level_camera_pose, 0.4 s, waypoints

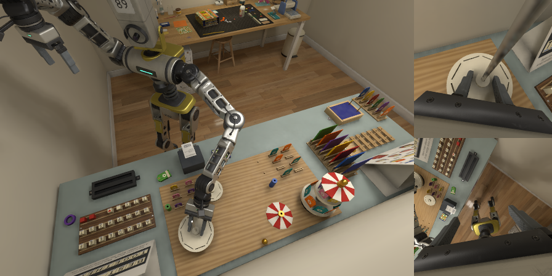R -493 356 556, 0 100 0, -90 0 44, 110. L -64 846 130, -20 71 -67, -96 0 28, 43. Base. Camera 921, -2 82 58, 100 2 0
R377589389500600500410500544110 L484711282480571433404500528043 B500500500

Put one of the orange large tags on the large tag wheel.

L484711283480571432404501528046 B501500500
